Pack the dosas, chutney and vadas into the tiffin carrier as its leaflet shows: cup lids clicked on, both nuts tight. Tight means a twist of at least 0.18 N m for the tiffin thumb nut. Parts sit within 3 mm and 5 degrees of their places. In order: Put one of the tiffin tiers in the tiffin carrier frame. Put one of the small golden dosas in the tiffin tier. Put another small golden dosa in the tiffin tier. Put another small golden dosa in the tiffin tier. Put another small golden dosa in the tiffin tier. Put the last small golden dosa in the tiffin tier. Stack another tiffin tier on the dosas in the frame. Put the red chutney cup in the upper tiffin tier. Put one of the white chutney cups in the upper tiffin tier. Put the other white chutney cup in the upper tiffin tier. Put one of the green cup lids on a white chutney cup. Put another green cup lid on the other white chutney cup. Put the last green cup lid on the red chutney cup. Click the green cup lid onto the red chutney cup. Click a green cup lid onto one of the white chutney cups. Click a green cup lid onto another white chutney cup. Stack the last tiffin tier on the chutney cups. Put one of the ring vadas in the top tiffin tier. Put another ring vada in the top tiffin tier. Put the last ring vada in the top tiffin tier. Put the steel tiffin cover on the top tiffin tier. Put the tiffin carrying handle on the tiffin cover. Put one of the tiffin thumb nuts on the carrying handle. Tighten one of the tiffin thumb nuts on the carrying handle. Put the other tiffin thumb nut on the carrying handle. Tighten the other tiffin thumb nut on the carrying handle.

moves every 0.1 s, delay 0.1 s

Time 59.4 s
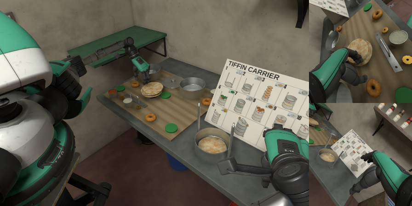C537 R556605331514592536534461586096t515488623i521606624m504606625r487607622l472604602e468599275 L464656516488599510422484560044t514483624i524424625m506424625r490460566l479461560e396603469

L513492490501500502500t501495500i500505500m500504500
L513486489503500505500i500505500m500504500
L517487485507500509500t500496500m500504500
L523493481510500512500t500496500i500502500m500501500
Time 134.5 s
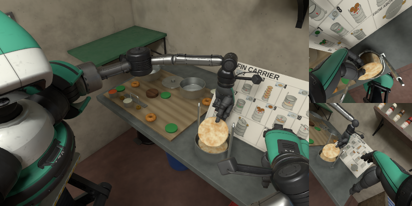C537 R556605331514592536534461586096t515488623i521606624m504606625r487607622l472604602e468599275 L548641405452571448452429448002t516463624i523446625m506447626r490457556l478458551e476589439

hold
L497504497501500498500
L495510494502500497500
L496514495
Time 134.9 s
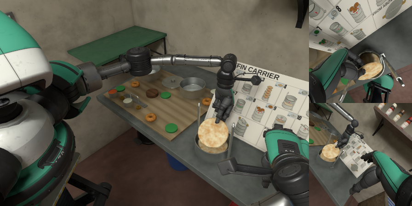C537 R556606331514592536534461586096t515488623i521606624m504606625r487607622l472604602e468599275 L547642404453572449451431448002t516463624i523446625m506447626r490457556l478458551e476590440

L499514499
L501512502
L502509503t501490497i500503499m500503498e502500498
L502505502t500497499i500501500m500501500
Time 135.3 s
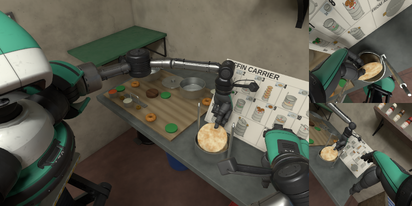C537 R556606331514592536534461586096t515488623i521606624m504606625r487607622l472604602e468599275 L547647404453573450450431447002t516463624i523446625m506447626r490457556l478458551e475592441

Lt500501500i500499500m500499500
Lt500501500m500499500
Lt500501500i500498500m500498500
Lt500502500i500498500m500498500
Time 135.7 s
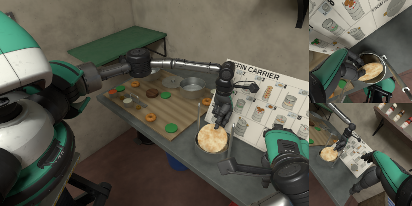C537 R556605331514592536534461586096t515488623i521606624m504606625r487607622l472604602e468599275 L547648404453573450450431447006t515465625i523445625m507445626r490457556l478458551e475591440

Lt500505500i500494500m500493500r500501501l500501501
Lt500505500i500494500m500492500r500501502
Lt500503500i500495500r500502506l500501504
Lr500501504
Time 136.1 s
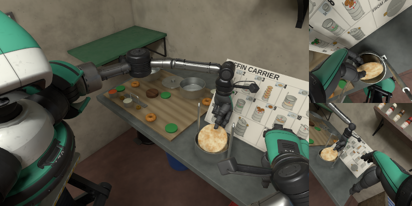C537 R556606331514592536534461586096t515488623i521606624m504606625r487607622l472604602e468599275 L547648404453573450450431447017t515470625i523438625m507438626r490458557l478459552e475591440

Lr500501506l501501506
Lm500500499r500501505
L500500501l501501504
L503500504r500500502
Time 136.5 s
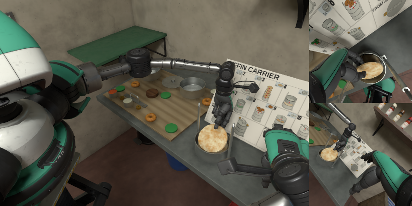C537 R556606331514592536534461586096t515488623i521606624m504606625r487607622l472604602e468599275 L547648404454573450450431447019t515470625i523437625m507436625r490460565l479461558e475591440

L506500507500500501500
L508499509
L509497509499500501500
L507489507
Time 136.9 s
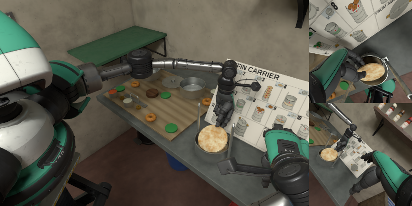C537 R556606331514592536534461586096t515488623i521606624m504606625r487607622l472604602e468599275 L550648407453572449451431447019t515470625i523437625m507436625r490460566l479461559e477592438

L504482504499500501500
L502481503
L501486502
L501492500
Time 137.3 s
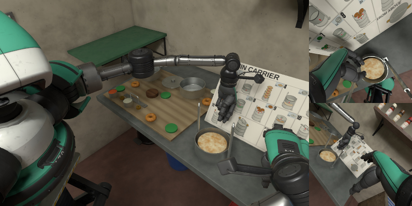C537 R556605331514592536534461586096t515488623i521606624m504606625r487607622l472604602e468599275 L552642409452571448452429448019t515470625i523437625m507436625r490460566l479461559e478590435

hold
L500500500
hold
L499498500
L499491500
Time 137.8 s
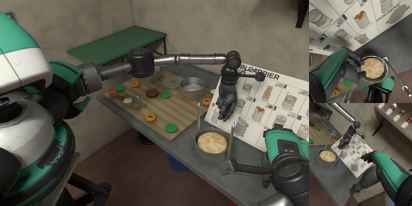C537 R556606331514592536534461586096t515488623i521606624m504606625r487607622l472604602e468599275 L552641409452571448452430448019t515470625i523437625m507436625r490460566l479461559e478589435

L500480500
L500465500
L499454501t500502500i500497500m500498500
L495453510502502497500t500504500i500496500m500496500e495479508
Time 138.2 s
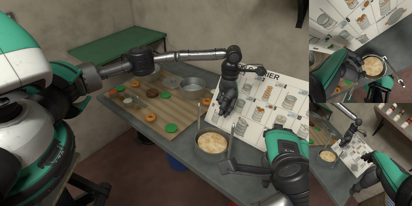C537 R556606331514592536534461586096t515488623i521606624m504606625r487607622l472604602e468599275 L552633409452571448452429448019t515470625i523437625m507436625r490460566l479461559e478586435

L489459521504503493500e485481524
L483474535507505489500
L478488544508507486500
L476498549509508485500
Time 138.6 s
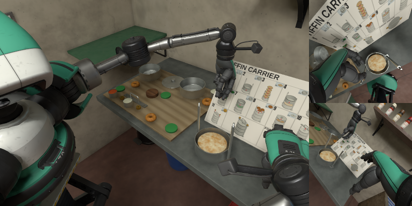C537 R556605331514592536534461586096t515488623i521606624m504606625r487607622l472604602e468599275 L548617417457578455444437446027t515474625i524433625m507432625r490460566l479461559e472579443

L476501549509508485500
L476505547509508485500
L476511545509507485500
L477517544509507485500
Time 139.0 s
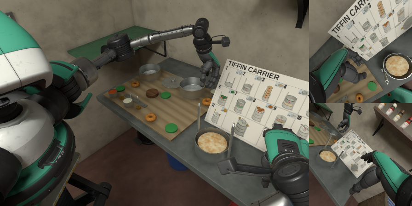C537 R556606331514592536534461586096t515488623i521606624m504606625r487607622l472604602e468599275 L539618437471591470426459446027t515474625i524433625m507432625r490460566l479461559e454582461

L479520545510508485500
L481522545510508485500
L482523545509507485500
L482523545509507484500e447507510
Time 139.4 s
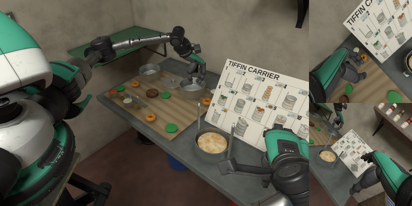C537 R556605331514592536534461586096t515488623i521606624m504606625r487607622l472604602e468599275 L531626456490598486414484451027t515474625i524433625m507432625r490460566l479461559e432587471

L481523546509507484500e450507505
L482523546509508484500e452508502
L482524546509508485500
L483522544509507485500
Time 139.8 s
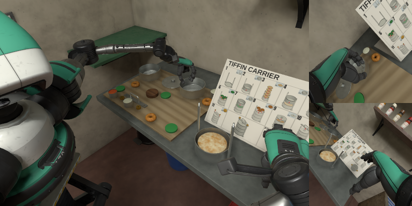C537 R556606331514592536534461586096t515488623i521606624m504606625r487607622l472604602e468599275 L524636475510599499409509460027t515474625i524433625m507432625r490460566l479461559e412589473

L483522541508506486500
L488516531506505489500
L492511521504503492500
L497505510
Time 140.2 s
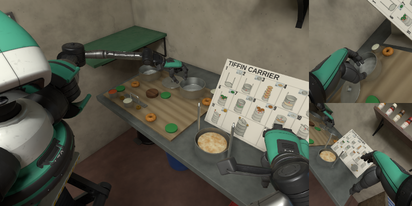C537 R556606331514592536534461586096t515488623i521606624m504606625r487607622l472604602e468599275 L518644492529595509409530471027t515474625i524433625m507432625r490460566l479461559e400590472

L499501504501500498500
hold
hold
L500509500
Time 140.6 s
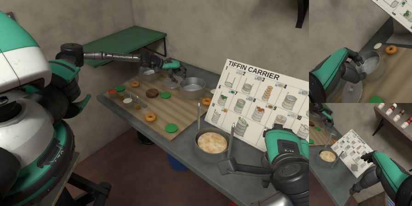C537 R556605331514592536534461586096t515488623i521606624m504606625r487607622l472604602e468599275 L518646495533594510410535472027t515474625i524433625m507432625r490460566l479461559e398591471

L499518501
L499525502
L500526501
L500523500
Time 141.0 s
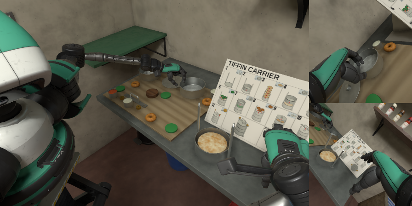C537 R556605331514592536534461586096t515488623i521606624m504606625r487607622l472604602e468599275 L518652495533594510410535472027t515474625i524433625m507432625r490460566l479461559e400592472

L500518499
L499510500
L500504500
hold
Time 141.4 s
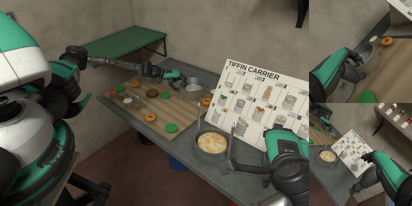C537 R556605331514592536534461586096t515488623i521606624m504606625r487607622l472604602e468599275 L518660495533594510410535472027t515474625i524433625m507432625r490460566l479461559e401594472

Lt500495500i500503500m500502500
Lt500492500i500505500m500505500
Li500505500
Lt500494500i500506500m500505500
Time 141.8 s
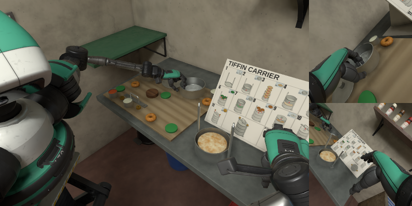C537 R556605331514592536534461586096t515488623i521606624m504606625r487607622l472604602e468599275 L518660495533594510410535472021t515470625i524436626m507434625r490460566l479461559e402594472

Lt500494500i500506500m500505500
Lt500494500i500506500m500505500
Lt500494500i500506500m500505500
Lt500494500i500506500m500505500
